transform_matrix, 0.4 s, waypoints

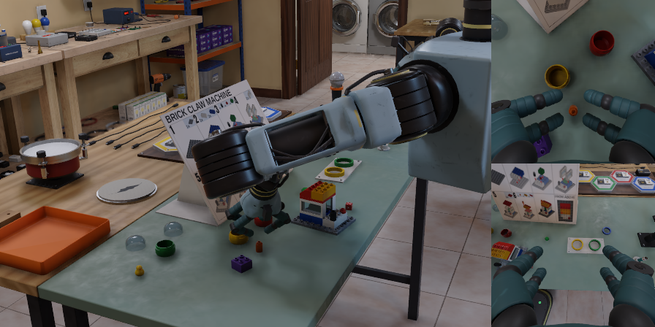R 441 -359 262, 66 21 -72, 31 -95 0, 84, tips 19 -51 131, 19 50 131, -19 50 131, -19 -50 131. L 467 136 44, 39 -23 -89, -50 -87 0, 24, tips 19 20 109, 19 -20 109, -19 -20 109, -19 20 109. Base. Camera -382 1065 669, 64 -68 -35, -74 -67 -4
right matrix: 0.684 0.306 0.662 0.441 0.220 -0.952 0.213 -0.359 0.696 0.000 -0.718 0.262; gripper: 0.084; thumb: 0.019 -0.051 0.131; index: 0.019 0.050 0.131; middle: -0.019 0.050 0.131; ring: -0.019 -0.050 0.131
left matrix: 0.773 -0.500 0.390 0.467 -0.445 -0.866 -0.227 0.136 0.451 0.002 -0.892 0.044; gripper: 0.024; thumb: 0.019 0.020 0.109; index: 0.019 -0.020 0.109; middle: -0.019 -0.020 0.109; ring: -0.019 0.020 0.109
base: 0.000 0.000 0.000

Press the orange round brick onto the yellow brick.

right matrix: 0.684 0.306 0.662 0.441 0.220 -0.952 0.213 -0.359 0.695 0.000 -0.719 0.262; thumb: 0.019 -0.050 0.131; index: 0.019 0.051 0.131
left matrix: 0.766 -0.508 0.394 0.466 -0.452 -0.861 -0.231 0.136 0.457 -0.001 -0.890 0.065; ring: -0.019 0.021 0.109
